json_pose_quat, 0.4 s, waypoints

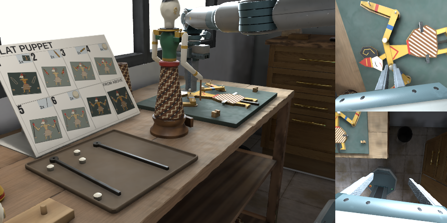R 416 -113 286, 0 0 -100, 0 -100 0, 128. L 719 381 58, 0 0 -100, -100 -5 0, 15. Base. Camera -11 1395 365, 61 -73 -31, -77 -64 0
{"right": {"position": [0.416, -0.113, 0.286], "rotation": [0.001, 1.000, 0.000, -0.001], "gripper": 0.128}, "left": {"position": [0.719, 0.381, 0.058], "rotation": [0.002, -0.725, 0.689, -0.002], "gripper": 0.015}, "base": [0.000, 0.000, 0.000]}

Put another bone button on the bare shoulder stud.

{"left": {"position": [0.719, 0.381, 0.047], "rotation": [0.001, -0.725, 0.689, -0.003], "gripper": 0.000}}
